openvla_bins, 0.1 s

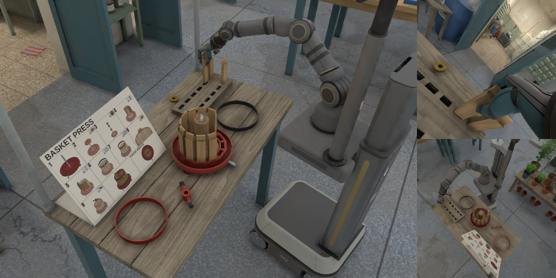R -16 -351 1732, 0 71 70, -85 -37 37, 10, tips 13 28 104, 18 50 106, 3 51 105. Base. Camera 1108, 0 -71 -70

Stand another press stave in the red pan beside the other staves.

132 138 114 129 127 129 0 128 128 128 128 128 128 128 128 128 128 128 128
